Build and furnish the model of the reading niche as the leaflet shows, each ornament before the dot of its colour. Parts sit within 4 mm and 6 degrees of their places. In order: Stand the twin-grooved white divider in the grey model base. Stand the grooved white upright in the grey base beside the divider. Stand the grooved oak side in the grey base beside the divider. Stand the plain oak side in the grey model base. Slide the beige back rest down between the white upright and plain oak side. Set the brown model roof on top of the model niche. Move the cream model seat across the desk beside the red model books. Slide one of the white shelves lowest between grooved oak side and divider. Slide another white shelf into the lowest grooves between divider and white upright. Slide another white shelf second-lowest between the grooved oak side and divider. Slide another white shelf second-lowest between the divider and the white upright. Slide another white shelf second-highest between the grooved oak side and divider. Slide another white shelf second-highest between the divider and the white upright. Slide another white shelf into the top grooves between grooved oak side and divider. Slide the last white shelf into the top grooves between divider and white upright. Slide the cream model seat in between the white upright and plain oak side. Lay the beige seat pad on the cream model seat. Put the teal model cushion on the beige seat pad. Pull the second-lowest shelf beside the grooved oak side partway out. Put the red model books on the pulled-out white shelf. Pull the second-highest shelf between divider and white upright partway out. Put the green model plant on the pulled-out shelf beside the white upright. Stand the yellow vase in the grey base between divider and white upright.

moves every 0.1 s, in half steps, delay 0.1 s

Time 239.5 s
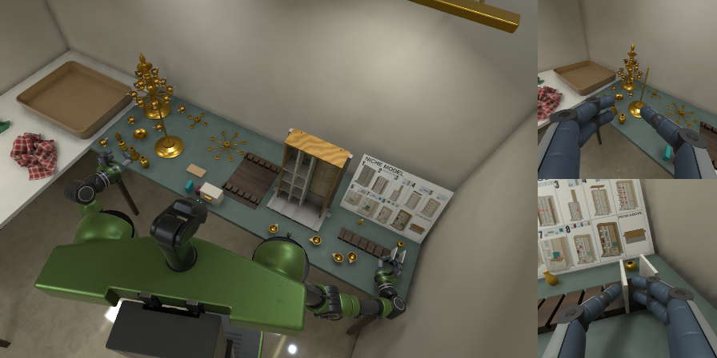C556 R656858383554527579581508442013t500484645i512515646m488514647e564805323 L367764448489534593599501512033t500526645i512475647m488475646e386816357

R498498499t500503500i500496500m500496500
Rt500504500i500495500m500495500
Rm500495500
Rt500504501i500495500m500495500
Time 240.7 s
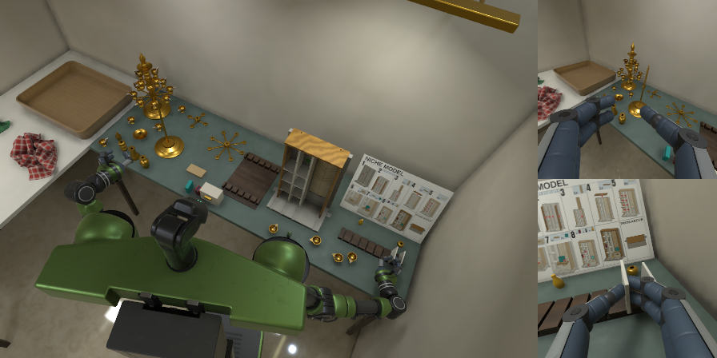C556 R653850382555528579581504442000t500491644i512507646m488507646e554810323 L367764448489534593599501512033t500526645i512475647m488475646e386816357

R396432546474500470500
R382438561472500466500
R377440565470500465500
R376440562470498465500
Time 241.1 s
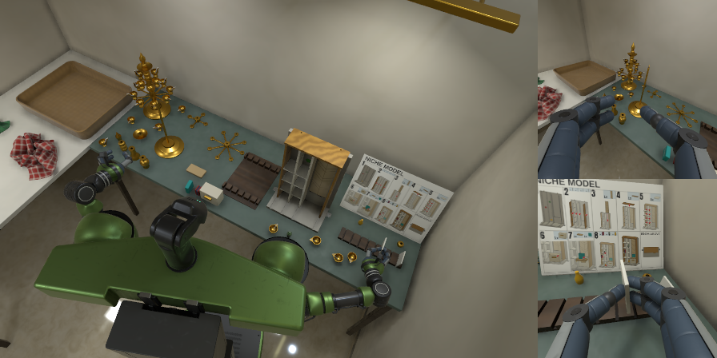C556 R635840391560531574580481443000t500491644i512507646m488507646e531818323 L366764448489534593599501512033t500526645i512475647m488475646e386816357

R377438557467498465500
R377434550467498465500
R376432547469498466500
R375432545470498465500
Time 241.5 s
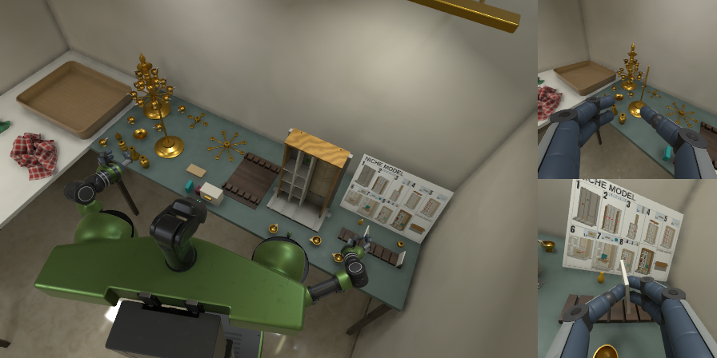C556 R614830400566532568574455450000t500491644i512507646m488507646e513820320 L366764448489534593599500512033t500526645i512475647m488475646e386816357

R375432542472498466500
R376434540473498464500
R374434539475496465500
R376436540476494464500
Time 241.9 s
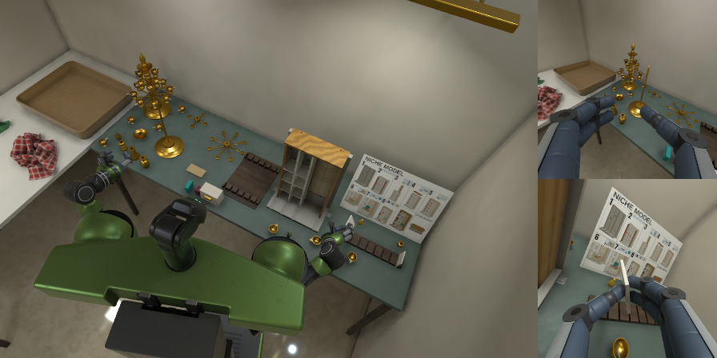C556 R596821406571530564565436458000t500491644i512507646m488507646e504819314 L366764448489534593599500512033t500526645i512475647m488475646e386816357

R376436540478494463500
R376440543481494459500
R375440545483492459500
R377442550484492457500
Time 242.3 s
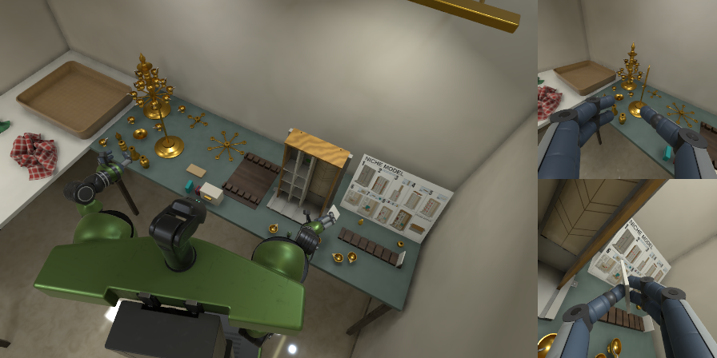C556 R573809414575521563548417471000t500491644i512507646m488507646e505818303 L366764448489534593599500512033t500526645i512475647m488475646e386816357

R377442553487490457500
R380444557489490458500
R380442559489490458500
R384442562488492459500
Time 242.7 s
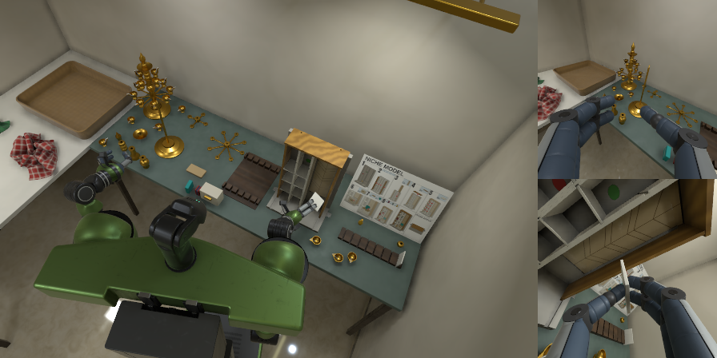C556 R556801422575509565530407478000t500491644i512507646m488507646e511818304 L366764448489534593599500512033t500526645i512475647m488475646e386816357

R384440564488492459500
R389438568489492460500
R393438570489492460500
R403440572490492463500
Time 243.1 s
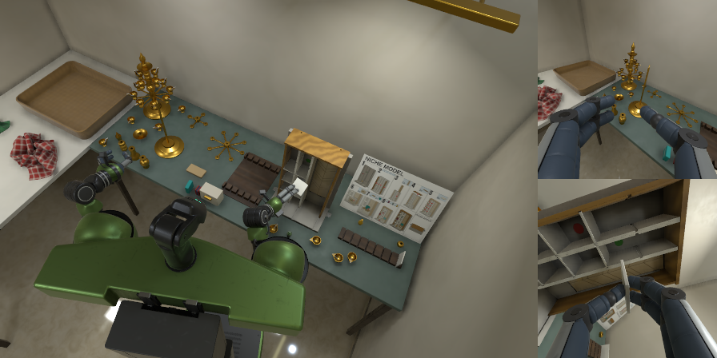C556 R534790435572495569506401486000t500491644i512507646m488507646e513820322 L366764448489534593599500512033t500526645i512475647m488475646e386816357

R419446569491494469500
R449460563492496479500
R480476551496498488500
R499488535499498494500t500519490i500482491
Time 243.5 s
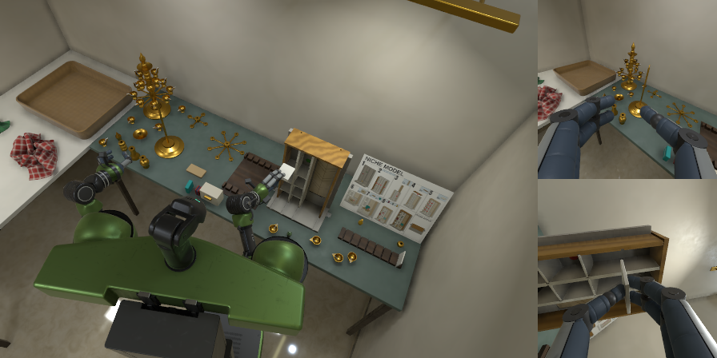C556 R524782446569488571491401491000t500491644i512507646m488507646e508818336 L366764448489535593599500512033t500526645i512475647m488475646e386816357

R507494519
R506498509
hold
hold
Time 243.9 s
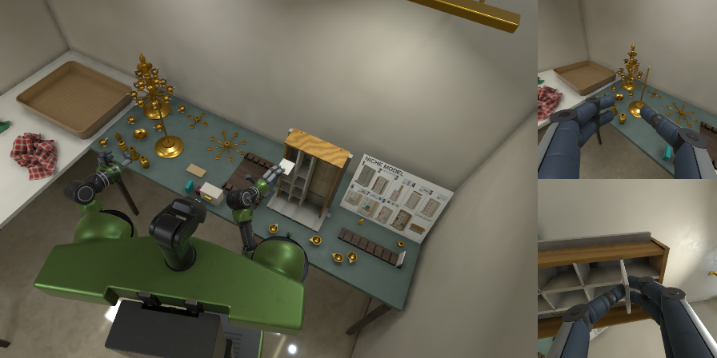C556 R524782449569487572491401491000t500491644i512507646m488507646e507818338 L366764448489534593599500512033t500526645i512475647m488475646e386816357

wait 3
R504500498
R505500496
hold
hold
